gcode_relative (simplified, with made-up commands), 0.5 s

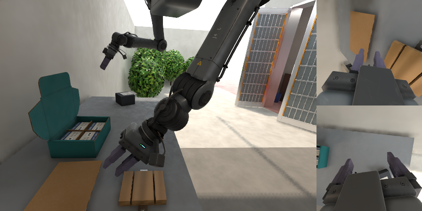R 374 -227 275, 52 3 -85, 5 -100 0, 94. L 355 496 77, 69 -15 -71, -70 15 -70, 30. Base. Camera 360 835 362, -32 -89 -32, -94 33 5

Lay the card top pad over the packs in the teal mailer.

T2 G91 G1 X37.4 Y-7.6 Z-37.5 A-0.3 B-0.1 C0.0 S29.5
